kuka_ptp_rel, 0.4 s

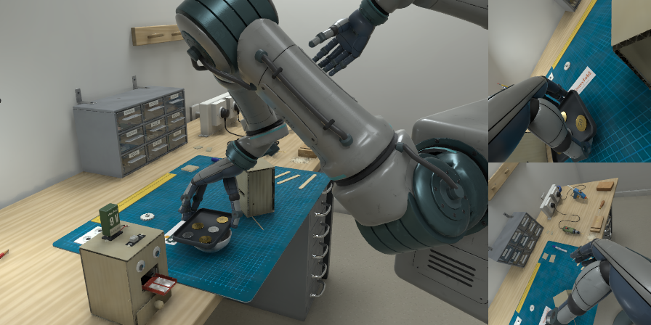R joints 148 58 72 116 77 85 -64, 503 -94 356, 41 76 -51, 57 -65 -50, 93, tips 15 -10 122, 21 103 119, 4 105 123, -13 105 119, -28 101 98. L joints 144 28 31 121 63 82 -105, 489 205 52, -17 24 -96, -88 -48 3, 85, tips 16 2 123, 21 -99 120, 4 -98 123, -13 -95 120, -28 -94 102. Torso joints 648. Camera -146 610 453, 74 -57 -35, -62 -79 -1

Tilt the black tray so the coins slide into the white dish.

L: PTP_REL {A1 -0.39, A2 3.08, A3 0.90, A4 -4.44, A5 4.73, A6 1.01, A7 -0.59}
L: GRIP(70.4)
